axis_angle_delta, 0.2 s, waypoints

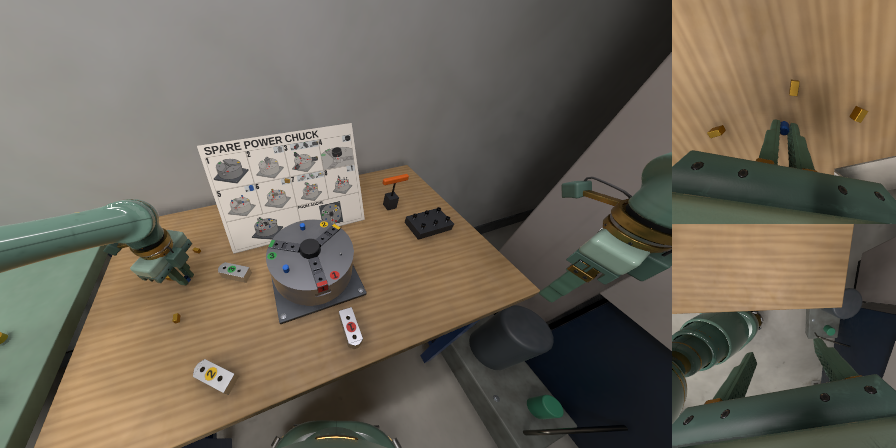R 350 -384 197, 0 0 -100, 52 -86 0, 80. L 447 392 27, 0 -1 -100, 99 -17 0, 13. Base. Camera 154 1 537, 69 1 -72, 1 -100 0

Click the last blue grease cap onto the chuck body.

right position: 0.0 0.0 0.0
left position: 0.1 -1.5 4.0; rotation: 1.00 0.05 0.00 0.5; gripper: 0.0
base: 0.0 0.0 0.0
